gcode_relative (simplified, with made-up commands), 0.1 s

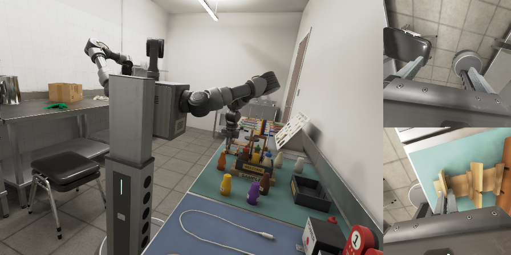R 370 -389 36, 0 0 -100, 2 -100 0, 4. L 416 478 236, 0 0 -100, 0 -100 0, 110. Base. Camera -811 -558 462, 90 33 -27, 37 -92 10

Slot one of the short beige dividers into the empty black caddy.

T1 G91 G1 X0.1 Y-0.3 Z3.3 A0.0 B0.0 C0.0 S0.0
